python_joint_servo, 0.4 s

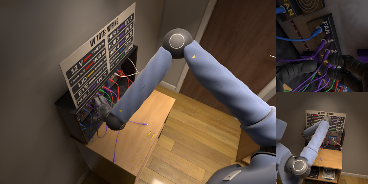R joints 109 -1 -131 105 -67 -51 -143, 885 75 193, 88 -4 -46, 44 -26 86, 20, tips 0 -22 158, 15 20 160, -15 21 160. Torso joints 776. Base. Camera 311 341 1132, 41 -45 -79, -68 -73 7
arm.servo_j([1.909, -0.013, -2.292, 1.835, -1.162, -0.889, -2.489])
arm.gripper.move(0.020)
arm.move_thumb(0.000, -0.022, 0.158)
arm.move_index(0.015, 0.020, 0.160)
arm.move_middle(-0.015, 0.021, 0.160)
torso.move(0.776)
base.move(0.000, 0.000, 0.000)

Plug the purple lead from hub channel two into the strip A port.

arm.servo_j([1.979, -0.038, -2.233, 1.967, -1.343, -0.730, -1.912])
arm.gripper.move(0.019)
arm.move_thumb(0.000, -0.021, 0.159)
arm.move_middle(-0.015, 0.020, 0.160)
